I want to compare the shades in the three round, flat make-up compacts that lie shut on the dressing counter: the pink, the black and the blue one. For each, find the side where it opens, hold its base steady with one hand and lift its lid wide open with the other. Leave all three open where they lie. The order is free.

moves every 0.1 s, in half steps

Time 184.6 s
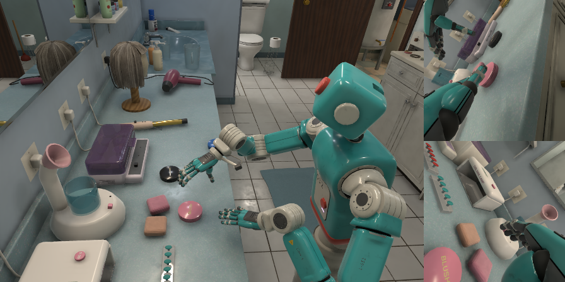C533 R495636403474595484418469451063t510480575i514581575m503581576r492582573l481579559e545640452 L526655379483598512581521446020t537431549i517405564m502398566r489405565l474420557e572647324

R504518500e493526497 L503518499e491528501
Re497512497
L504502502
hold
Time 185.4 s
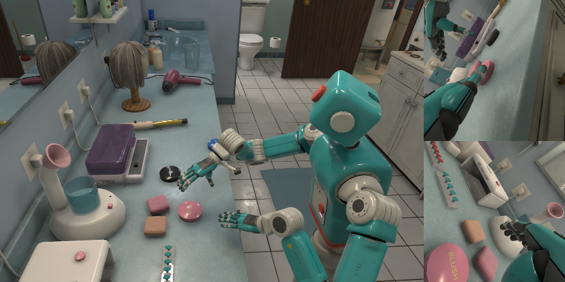C533 R494641403476596485418472450063t510480575i514581575m503581576r492582573l481579559e544643451 L526657379483598512581521446020t537431549i517405564m502398566r489405565l474420557e571650324

R472556489514500477500
R470560488514500476500
R478554491511500483500
R489544495507500492500
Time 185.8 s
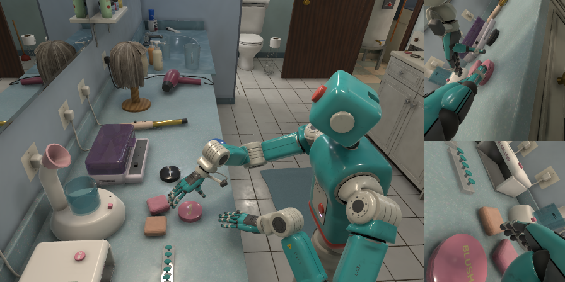C533 R488652400491599494415489448063t510480575i514581575m503581576r492582573l481579559e541642445 L526657379483598512581521446020t537431549i517405564m502398566r489405565l474420557e571650324

R498536499503500497500
R501530503
R503518503 L502500501
R504506502
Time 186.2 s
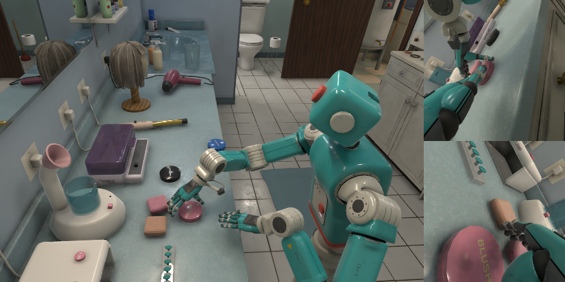C533 R488659400493600496415492448063t510480575i514581575m503581576r492582573l481579559e543644445 L526657379483598512581521446020t537431549i517405564m502398566r489405565l474420557e571650324

hold
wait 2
Rt500505503i500495503m500495503r500495503l500496504
hold
Ri500495503m500495503r500495503l501495504
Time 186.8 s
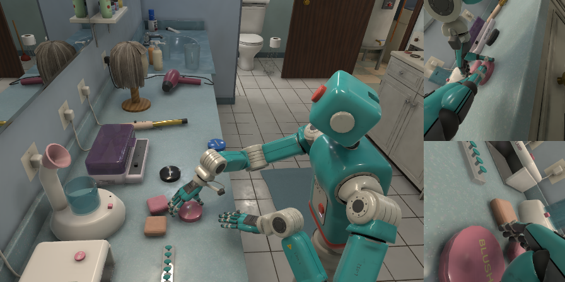C533 R488659400493600496415491448063t510483576i514577578m503578578r492579575l481576562e543644445 L526657379483598512581521446020t537431549i517405564m502398566r489405565l474420557e571650324

Rt500503501i500495503m500495503r500496503l501496503
R502500501t500502501m500496503r500496503l500493505
Rt500502501i500495503m500495503r500495503l500496503
Rt500503502i500495503m500495502r500494502l500495503
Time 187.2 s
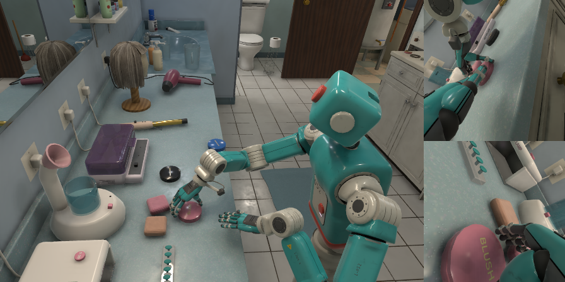C533 R487659400493600496415491448063t510486578i514572581m503572582r492573579l481569567e543644445 L526657379483598512581521446020t537431549i517405564m502398566r489405565l474420557e571650324

Rt500503502i500495502m500494501r500494501l500496502
Rt500503502i500495501m500495500r500495501
Ri500499500m500495500r500494500l500499500
Rt500501500i500502499m500495500r500494500l500501500
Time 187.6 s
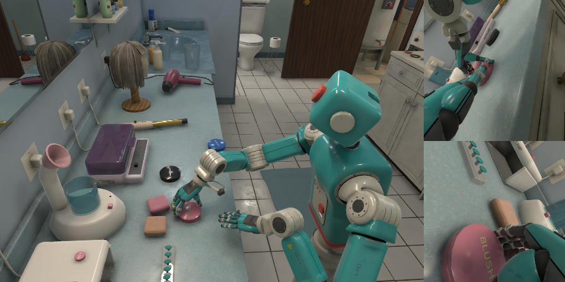C533 R487659400493600496415491448063t509487579i514568582m503566583r492567580l481565569e543644445 L526657379483598512581521446020t537431549i517405564m502398566r489405565l474420557e571650324

Rm500498500r500495500
Rt500511503i500494501r500497500l500495502
Rt500517504i499490502m500497500
Rt501521504i499488502m500494500
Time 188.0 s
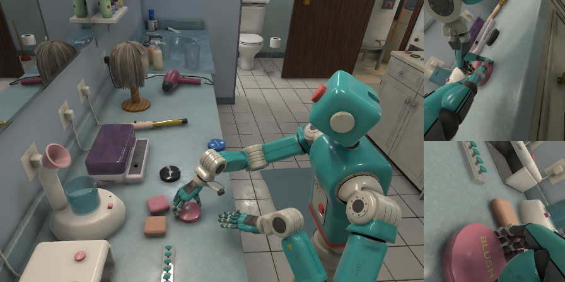C533 R488659400493600496415491448063t509491580i514568582m502566582r492561580l481561571e543644445 L526657379483598512581521446020t537431549i517405564m502398566r489405565l474420557e571650324

Rt501519504m500493501r500499500
Rt501518503i500488502m500492500
Rt500517503
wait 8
R506500500500506500500 L498506504501500503500
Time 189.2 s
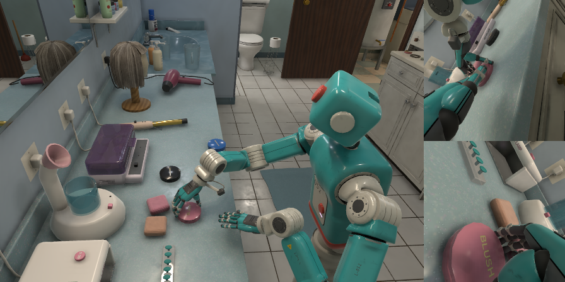C533 R488659400493600496415492448063t509491581i514568582m502565583r492561580l481561571e543644445 L526657379483598512581521446020t537431549i517405564m502398566r489405565l474420557e571650324

R513500499500516500500 L491522507505500509500
R518500499499522502500 L480536511507500514500
R519500497499524502500 L472542517508500516500
R514500497500518500500 L470538520507500514500
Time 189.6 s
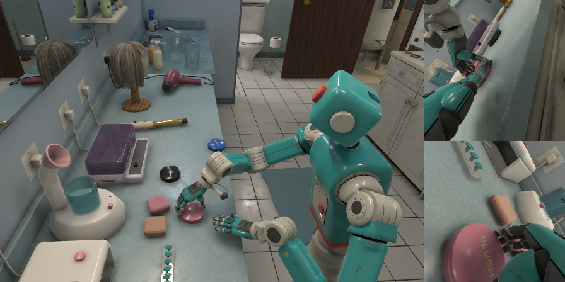C533 R490659400492600497408491462063t509491580i514568582m502565583r492561580l481561571e544646444 L521665382474595517579531447020t537431549i517405564m502398566r489405565l474420557e575654326

Rt501516503m501493500r500497500 L473524519506500507500
L479512515
hold
hold
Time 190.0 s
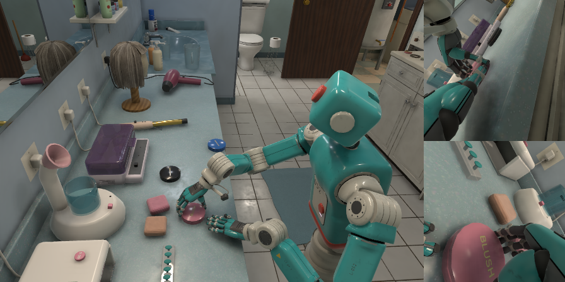C533 R491659400492600497407492463063t509490580i514567582m503565583r491560580l481561571e544646444 L517667384472594519578534447020t537431549i517405564m502398566r489405565l474420557e574657329

hold
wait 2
L493496506499500502500
L487496510
Rt502516503i499488502r500499501 L485498511
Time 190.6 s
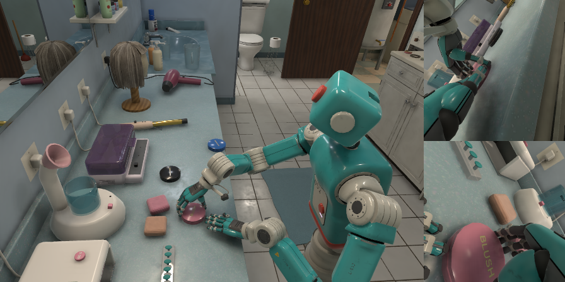C533 R491659400492600497407492463063t509490580i514567582m503565583r491560580l481561571e544646444 L515667385472594519578534447020t537431549i517405564m502398566r489405565l474420557e572657330

L487498510
L491500507
L493502506m500501501
L498504504
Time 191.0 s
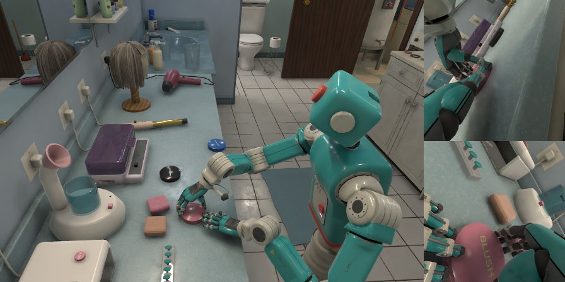C533 R491659400492600497407491463063t509491580i514568582m503565583r491560581l481561571e544646444 L513667387471594519578534447020t537431549i517405564m503396564r489405565l474420557e570657332

L499506502m500502502
L499508502
L499510502m501503504
L502510501
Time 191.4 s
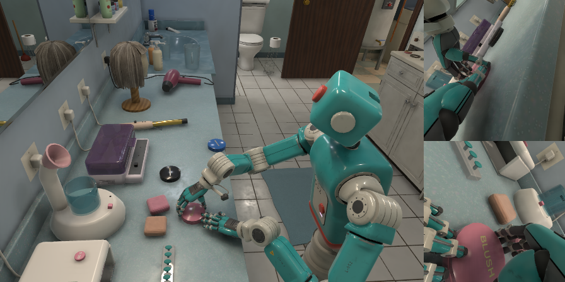C533 R491659400492600497407491463063t509491580i514568582m503566582r491560581l481561571e544646444 L513668387471594519578535448021t537431549i517405564m503394561r489405565l474420557e571657332

L502508501m500505506
L499504502m500507508
L499500502m500507509
Lm500508510
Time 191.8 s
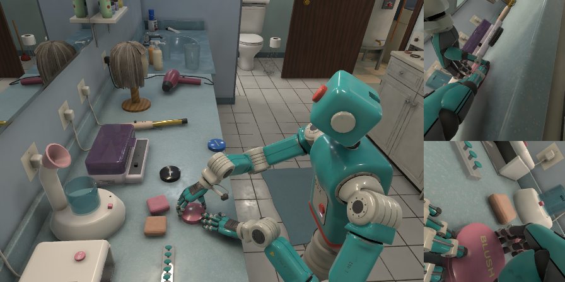C533 R491659400492600497407491463063t509491580i514568582m503566582r491560581l481561571e544646444 L512669387470593520577536448022t537431549i517405564m503394560r489405565l474420557e571657332

L501502503m500509511
Rt501514503m500492500r501499500
Lm500509511
Lm500510511
Rt501507502i500494501m500496500 L504500500m500510512
Rt500501500i501500500m501500500r499500500 L511494494m500511512
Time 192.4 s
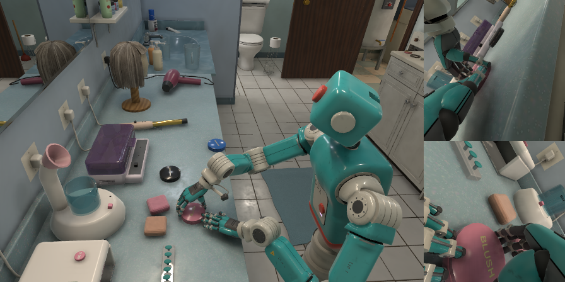C533 R491659400492600497407491463063t509490580i514568582m502566582r491560581l481561571e544646444 L513668387470593520577536448021t537431549i517405564m503396564r489405565l474420557e571657332

R504500500t500498500i500502500m500502500r500502500l500502500 L516494492m500511512
R506500500t500497499i500504499m500504500r500504500l500504499 L520498489m500512511
R506500500r500504500 L517502490m500504504
R504500500497502501500 L513502495500500500500m500495496
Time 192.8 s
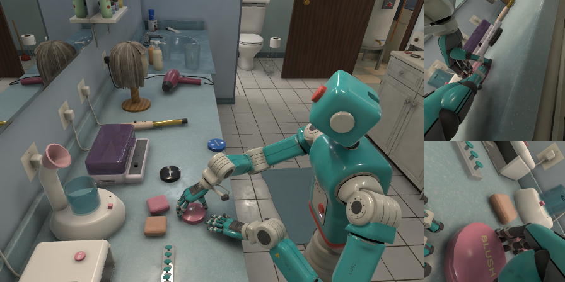C533 R491659399492600497407491464063t509487579i514571581m502570582r491564581l481565570e544646444 L516668385471594519578534447016t537431549i517405564m503406574r489405565l474420557e573657330

Lm500494494
R504500502500500500500 L504500500m500495495
Lm500497496
hold
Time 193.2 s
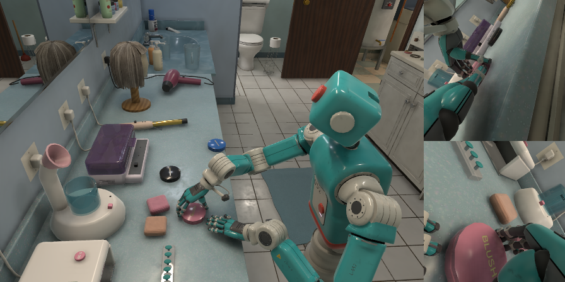C533 R491659399492600497407491464063t509487579i514572581m502570582r491565581l481565570e544647444 L516668384471594519578534448019t537431549i517405564m503400568r489405565l474420557e574657329

L502498501m500499499
hold
Ri499501499
Rt501510503i500498501m500494500r501497499l500496502
hold
Rt501505502m500495500r501496500l500496502
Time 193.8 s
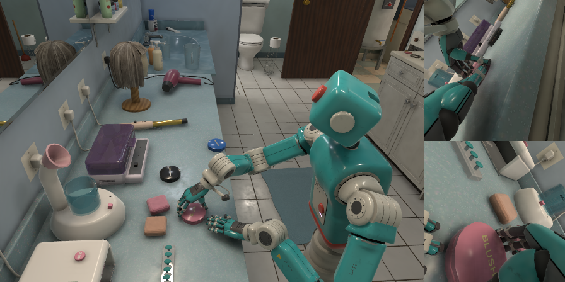C533 R491659399492600497407491464063t509488580i514571581m502568582r491563580l481563571e544647444 L516668384471594519578534448019t537431549i517405564m503399567r489405565l474420557e574657329

Rt500510504i500495502m501498501r500501500l500502499
Rt500516505i499491503m501497501r500500501
Rt500521504i499489503m500495500r500499500
Rm500493500
Ri500488503
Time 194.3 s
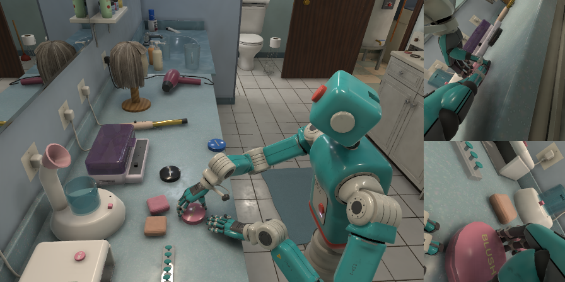C533 R491659399492600497407491464063t509492581i514571582m502568583r492563580l482562571e544647444 L516668384471594519578534448019t537431549i517405564m503399567r489405565l474420557e574657329

Rt500517503r500497500
Rr500498500
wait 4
L496500505
L490500509
L487500510
